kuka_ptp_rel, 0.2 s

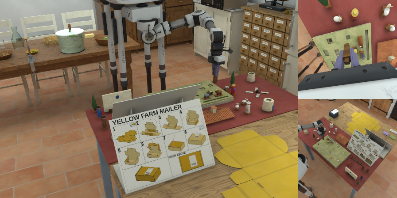R joints -79 104 94 101 77 83 -109, 691 238 146, 0 0 -100, 100 -3 0, 17. Torso joints 637. Base. Camera 2059 -751 847, -82 33 -46, 40 92 -5

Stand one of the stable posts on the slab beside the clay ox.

PTP_REL {A1 0.41, A2 -2.65, A3 1.57, A4 -1.98, A5 2.62, A6 -0.77, A7 1.51}
GRIP(0.1)
